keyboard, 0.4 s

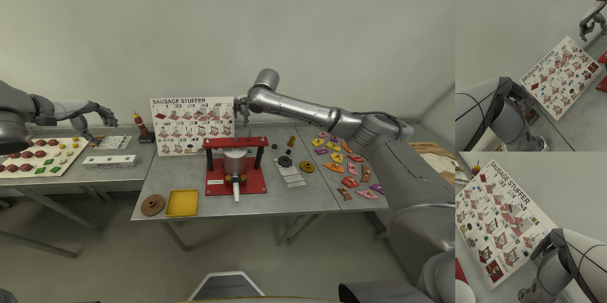R 58 421 614, -2 100 1, -48 -2 87, 39, tips 12 13 134, 17 88 136, 7 47 80, -11 43 71. L -404 323 400, 4 98 17, -21 17 -96, 60, tips 12 -13 134, 25 -89 135, 7 -89 136, -11 -90 132. Base. Head -3 46. Camera 637, 0 72 69, 100 0 0

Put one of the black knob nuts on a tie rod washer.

R> d83 f12 w38 e2 l1 x3 thumb 0 1 0 index 0 1 0 middle 0 0 2 ring 0 1 0
